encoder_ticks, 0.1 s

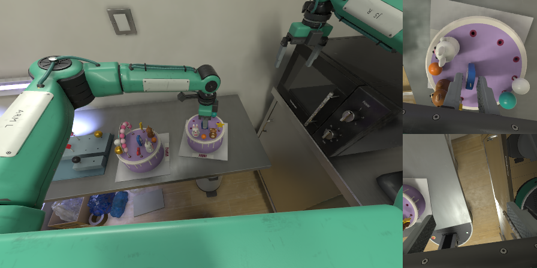R joints 104 51 -89 81 -83 103 -149, 653 -380 348, 0 1 -100, 0 -100 -1, 110. L joints 92 9 -101 87 92 -79 -23, 573 -55 140, 0 1 -100, 98 -18 0, 22. Torso joints 669. Base. Camera 131 -7 632, 61 -4 -79, -7 -100 0
3231,2629,1036,2973,1107,3218,354,110,3095,2154,896,3039,3095,1145,1788,22,669,0,0,2048

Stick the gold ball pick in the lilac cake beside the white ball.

3231,2629,1036,2973,1107,3218,354,110,3099,2155,900,3040,3099,1140,1788,22,669,0,0,2048
